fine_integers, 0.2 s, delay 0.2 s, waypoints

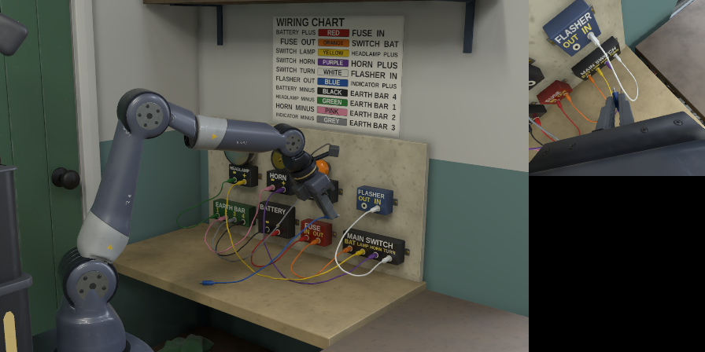R 586 -249 978, 50 -21 -84, -39 -92 0, 10. Base. Camera -749 -1180 1432, 74 63 -22, 65 -76 0
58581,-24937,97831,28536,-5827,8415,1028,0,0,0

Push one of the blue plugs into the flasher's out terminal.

65778,-24929,97538,29821,-1538,8908,0,-37,-1,0
